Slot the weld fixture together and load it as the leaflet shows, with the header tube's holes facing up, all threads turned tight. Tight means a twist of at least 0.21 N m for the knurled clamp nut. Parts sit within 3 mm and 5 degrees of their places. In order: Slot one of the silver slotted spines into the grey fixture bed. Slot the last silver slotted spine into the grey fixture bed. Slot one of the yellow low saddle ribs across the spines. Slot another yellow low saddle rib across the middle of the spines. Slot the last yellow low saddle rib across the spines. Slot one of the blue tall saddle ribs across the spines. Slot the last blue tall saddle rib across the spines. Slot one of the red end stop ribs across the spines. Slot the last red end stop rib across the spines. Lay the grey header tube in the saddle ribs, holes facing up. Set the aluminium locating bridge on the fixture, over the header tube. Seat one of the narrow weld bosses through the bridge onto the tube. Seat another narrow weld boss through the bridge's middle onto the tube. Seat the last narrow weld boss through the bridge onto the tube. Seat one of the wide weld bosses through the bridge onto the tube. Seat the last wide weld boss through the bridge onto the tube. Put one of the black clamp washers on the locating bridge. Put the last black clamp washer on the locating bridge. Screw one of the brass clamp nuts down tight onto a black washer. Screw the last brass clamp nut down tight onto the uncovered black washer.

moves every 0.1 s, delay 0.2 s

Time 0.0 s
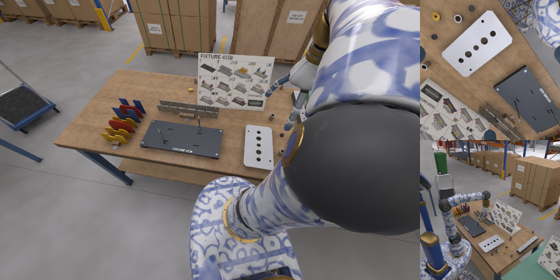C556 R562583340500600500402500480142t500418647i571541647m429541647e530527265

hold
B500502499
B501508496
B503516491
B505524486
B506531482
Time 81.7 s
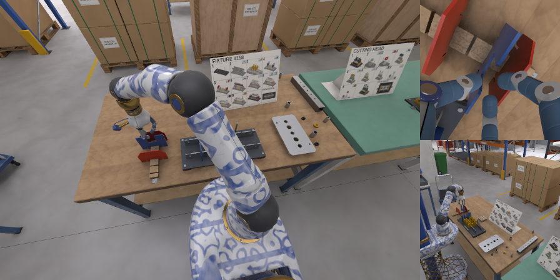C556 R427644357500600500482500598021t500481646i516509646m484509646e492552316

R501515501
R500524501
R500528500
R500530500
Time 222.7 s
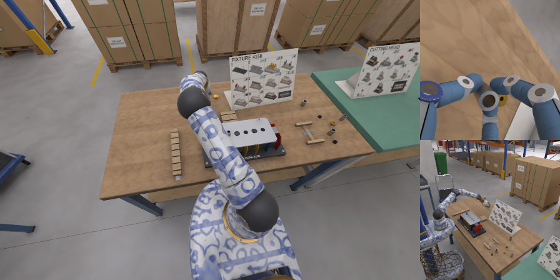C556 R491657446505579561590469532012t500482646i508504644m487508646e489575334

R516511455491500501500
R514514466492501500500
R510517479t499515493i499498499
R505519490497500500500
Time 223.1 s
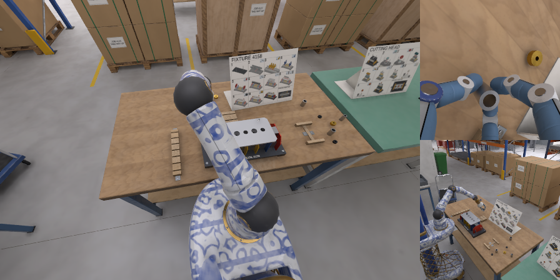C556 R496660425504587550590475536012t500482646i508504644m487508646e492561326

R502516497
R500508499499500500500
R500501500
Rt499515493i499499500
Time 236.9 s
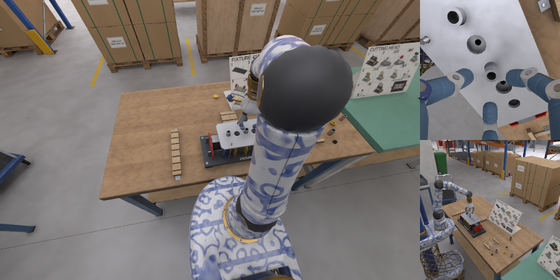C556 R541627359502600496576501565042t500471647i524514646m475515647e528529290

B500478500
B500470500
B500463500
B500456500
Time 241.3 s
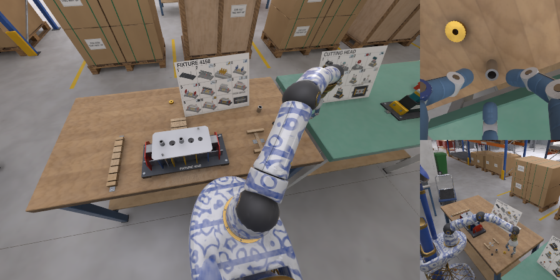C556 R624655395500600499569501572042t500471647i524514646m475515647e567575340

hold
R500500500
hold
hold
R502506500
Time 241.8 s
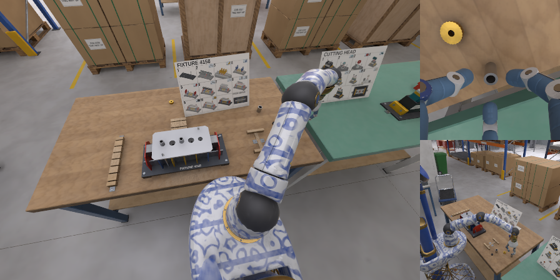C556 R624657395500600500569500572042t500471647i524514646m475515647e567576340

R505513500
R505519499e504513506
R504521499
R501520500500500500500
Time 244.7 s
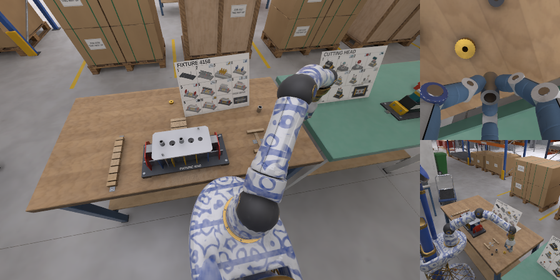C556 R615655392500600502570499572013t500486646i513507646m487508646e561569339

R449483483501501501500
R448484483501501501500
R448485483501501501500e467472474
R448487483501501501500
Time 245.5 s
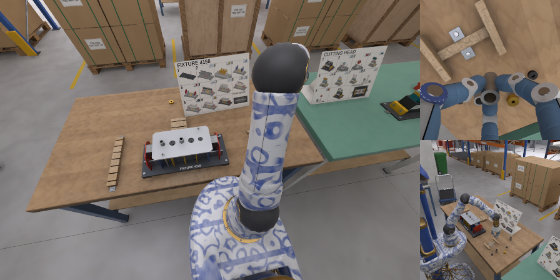C556 R573642377499600507572495570013t500486646i513507646m487507646e533540318

R447490483501501501500
R448490483501501501500
R448490484501501501500
R448490483501501501500
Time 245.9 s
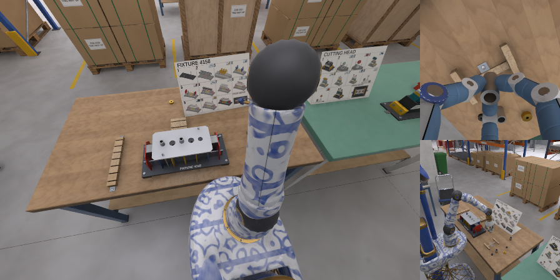C556 R551638370499599510573494568013t500486646i513507646m487507646e527533302

R447491483501501501500
R447491483501501501500
R448491483501501501500
R448491483502501501500
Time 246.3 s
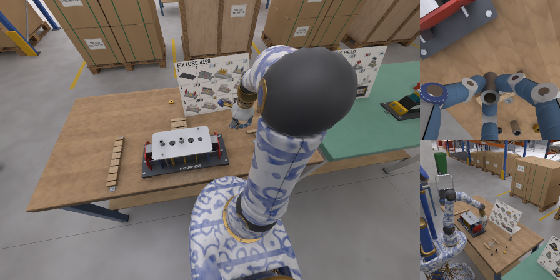C556 R529634363498599512574493567013t500486646i513507646m487507646e528528288

R448491483502501501500
R448492484
R452494485501501502500
R457495486501501502500
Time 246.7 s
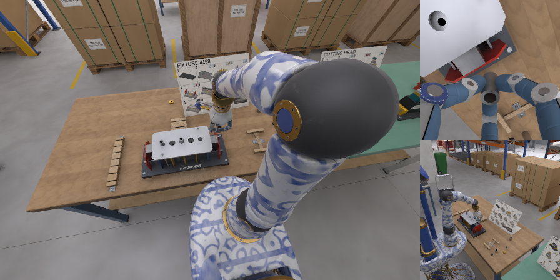C556 R507630355498599515575491566013t500486646i513507646m487507646e531527280

R466497488501501501500
R475501492
R486507496
R496511499500500501500
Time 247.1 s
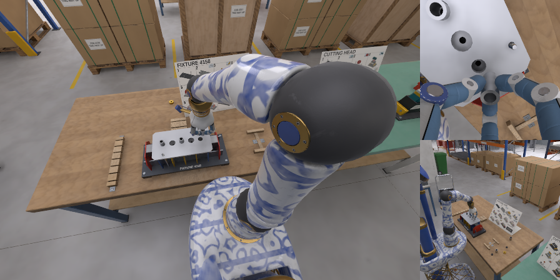C556 R491629350497599517576491565013t500486646i513507646m487507646e529527279

R500508499
hold
hold
hold
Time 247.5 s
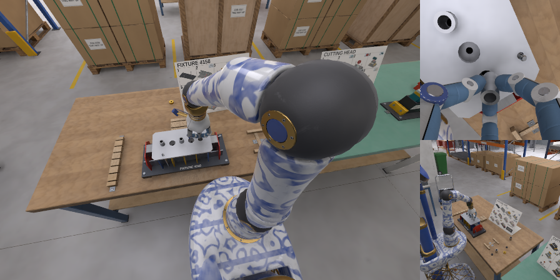C556 R489632349497599517576491565013t500486646i513507646m487507646e527527280

R501501501
R501505500499500500500
R502509499498500500500
R502508499
R501504499
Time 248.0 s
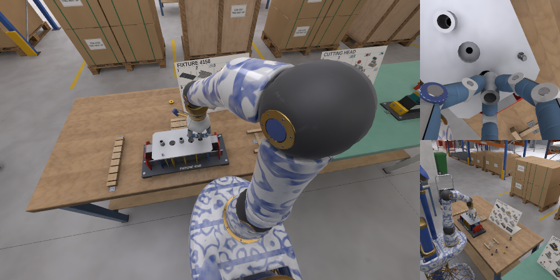C556 R489633349497599516576492565013t500486646i513507646m487507646e526527281

R500502499
R500501499
R501501498
R501501498
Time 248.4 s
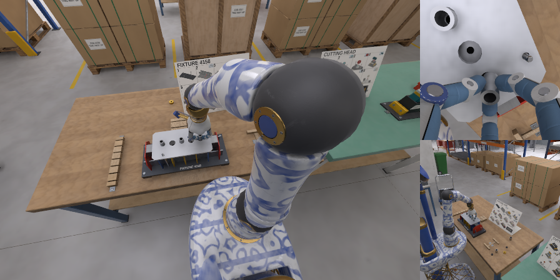C556 R489636349497599515576493565013t500486646i513507646m487507646e525527282

R500501498
R500500499
R500500500497500500500i482489489
R500501501494500499500
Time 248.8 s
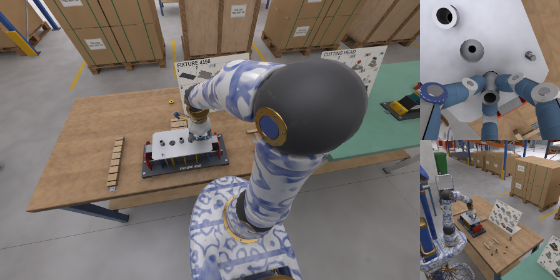C556 R489636348497599515576493565013t500486646i513507646m487507646e526527281

R499502503492500498500
R499502504491500498500
R500502504492500499500
R500503503494500499500
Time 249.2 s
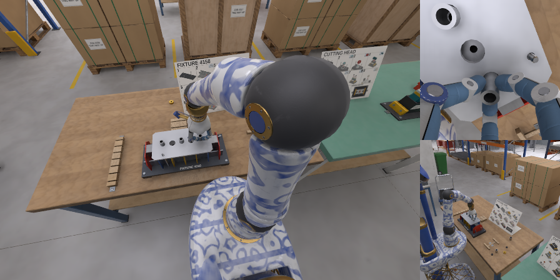C556 R489637348498600508576496565013t500486646i513507646m487507646e522528284

R500504502496500499500
R500504501
R500505500499500500500
R500505500
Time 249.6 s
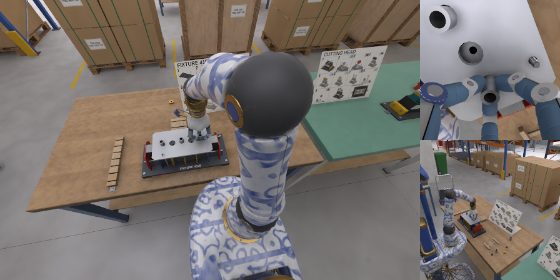C556 R489638349500600499576501566013t500486646i513507646m487507646e518530289

hold
hold
R500501500t499512494i486492493m516491491
R500500500t500504498i495497498m506497497
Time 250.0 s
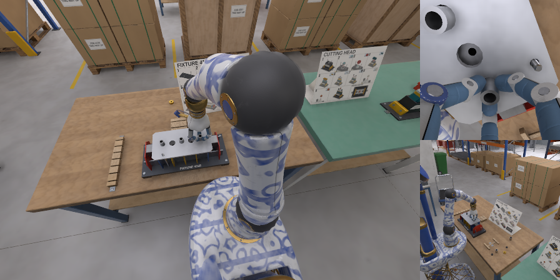C556 R489639349500600498576501565013t500486646i513507646m487507646e517530290

Rt500499500i501500500m499500500
R500499500t500499500i501501500m499501500
R500497500t500499500i502501500m499501500
R500494500t500498500i502501500m499501500
R501489500t500494499i505502499m496503499
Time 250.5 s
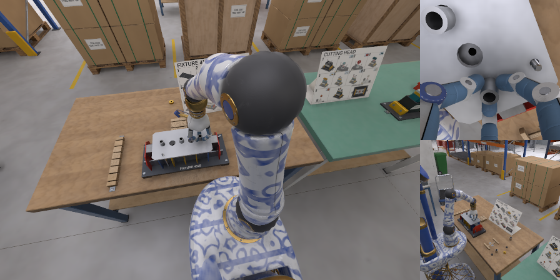C556 R489639349500600498576501566017t500484647i514508647m485508647e517530290

R503484500t500489500i509505500m491505500
R511484502t500488500i510506500m490506500
R520487504t500491500
R533492506
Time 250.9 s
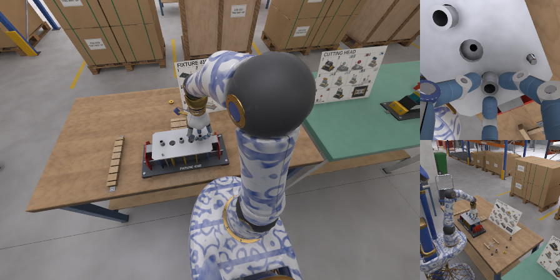C556 R490635349500600498575501566028t500478646i519510646m481511646e519529288

R543496507500499500500i502501500
R550499508i501501500
R553501508500498500500
R554503509
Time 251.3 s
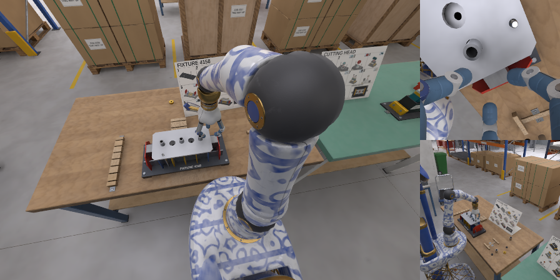C556 R502631352500600498575501566045t500469646i526515646m474515647e525528285

R554504509500499499500
R554505509500499499500
R554506509
R554507509501498499500
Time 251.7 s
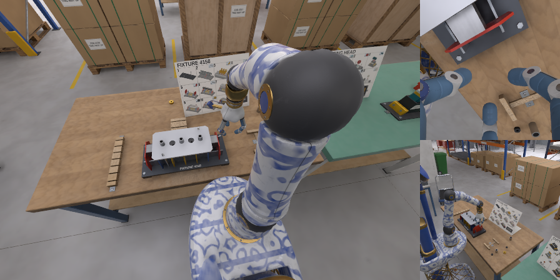C556 R524632356499600498574502567046t500469646i527515646m474515647e528528287

R553507509
R553507508
R554508509500499499500
R554510509
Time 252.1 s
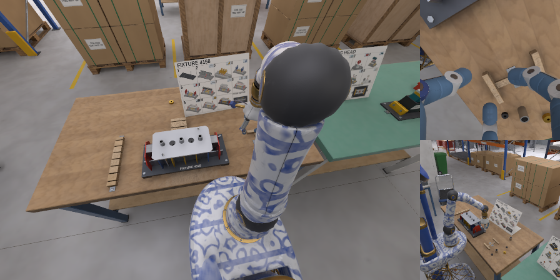C556 R547635360499600499572501569046t500469646i527516646m474515647e529529293

R553511509501498499500
R552513508
R552515508e515517533
R550519509500499499500
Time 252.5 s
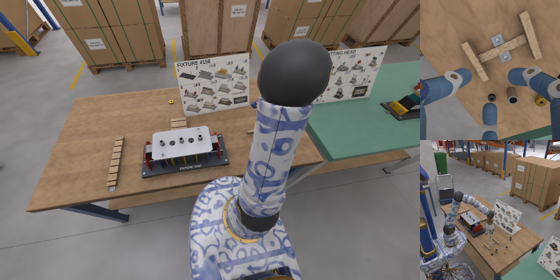C556 R569639363499600499571501570046t500469646i527516646m474515647e533534305

R546522508
R536526506501499500500
R525528504
R513525502
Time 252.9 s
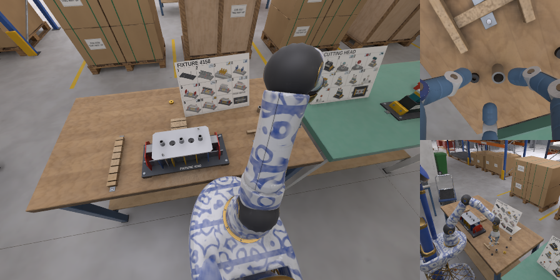C556 R590646367500600499570501571046t500469646i527516646m474515647e540542319

R504520501
R500512500
hold
hold
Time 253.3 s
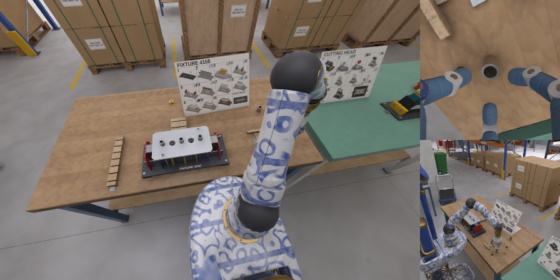C556 R597657368499600499569501572046t500469646i527516646m474515647e546548326

hold
R499506500
R500513500500499499500
R500519500
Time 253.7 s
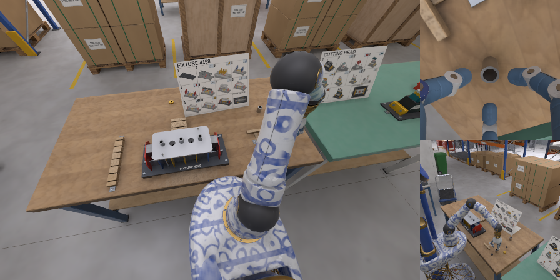C556 R597658368500600500570500572046t500469646i527516646m474515647e546548326

R500520500
R500518500
R500513500501500500500
R499507500
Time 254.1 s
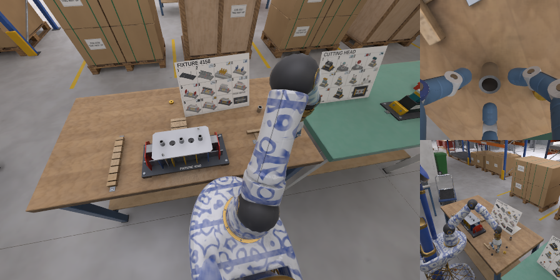C556 R597665368500600500569500572046t500469646i527516646m474515647e548551329

R500502500
hold
hold
hold
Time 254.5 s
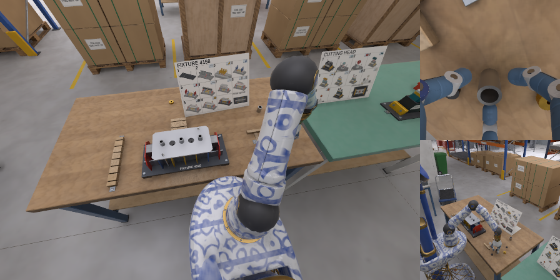C556 R597669368500600500569499572046t500469646i527516646m474515647e549553330

Rt500502500i498499500m503499500
Rt500504500i496498500m505497500
Rt500504500i496498500
Rt500504500i496498500m505497500
Rt500504500i496498500m505497500
Rt500504500i496498500m505497500
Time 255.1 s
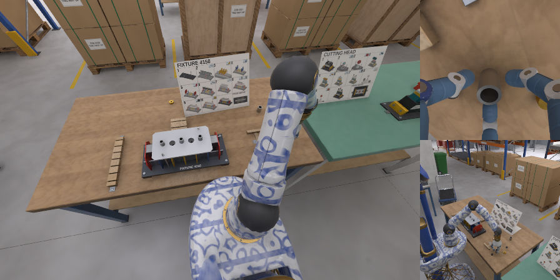C556 R597669368500600500569499572037t500473646i523514646m478513647e549553330

Rt500504500i496497500m505497500
Rt500504500i496497500m505497500
Rt500504500i496497500m505497499
Rt500505500i496498500m501500499
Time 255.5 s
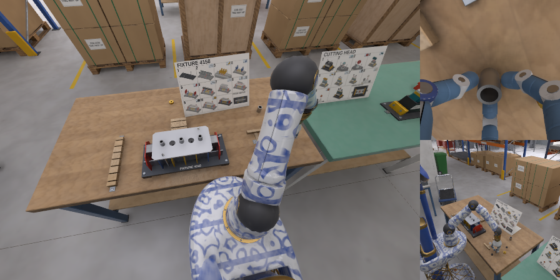C556 R597669368500600500569499572026t500478646i519511646m483510647e549553330

Rt500503499i496498499m505497498
Rt500508496i489493494m513492493
Rt500511494i486491491m516490491
Ri486492492
R500498500m514492493
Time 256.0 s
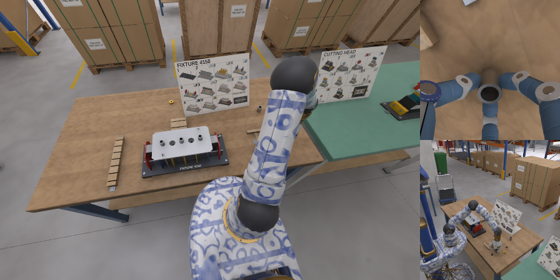C556 R597668368500600500569499572022t500480647i517510647m486509647e549553330

R499490500i488492493
R498480500
R492470498
R484463497t500511495i487491493m514491492
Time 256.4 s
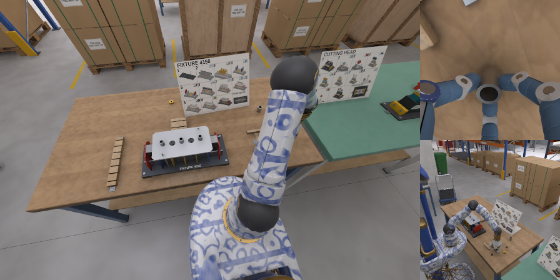C556 R597667368500600500569499572020t500480646i515510646m486508646e548552330

R473462495501501500500t500513494i485490491m516490490
R463464494t500515493i483489490m518489489
R456468492501501501500i482489489m519489488
R452472492501501501500
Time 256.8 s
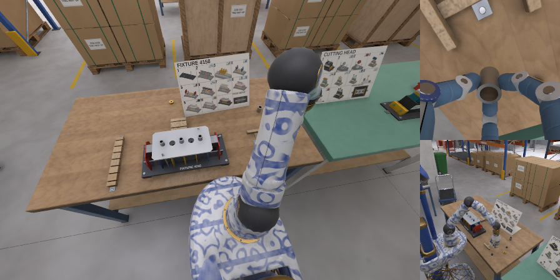C556 R591653367501600502569498572020t500480646i516509646m486508646e542543321

R450477491501501501500i482488489
R448480491501501501500
R448482491501501501500
R447483491501501501500
